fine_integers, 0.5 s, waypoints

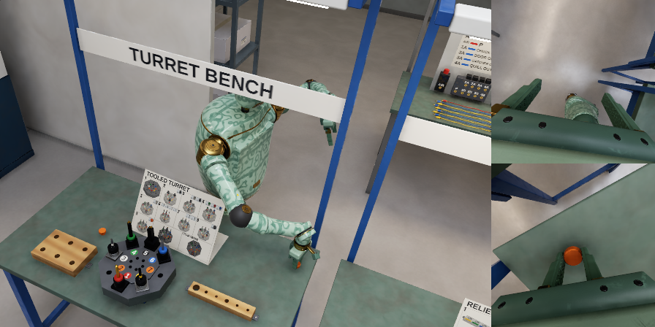R 513 -194 26, 1 -1 -100, -3 -100 0, 31. L 338 368 330, 31 11 -94, 30 -95 -1, 110. Base. Camera 930 -1331 1511, -42 66 -63, 81 59 7
51337,-19384,2568,31363,-435,92,3065,33841,36773,32975,-30050,-4567,-5034,11000,0,0,0

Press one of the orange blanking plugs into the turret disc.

46894,-24707,6747,31363,-434,90,2075,33848,36780,32971,-30050,-4567,-5034,11000,-2,3,-3
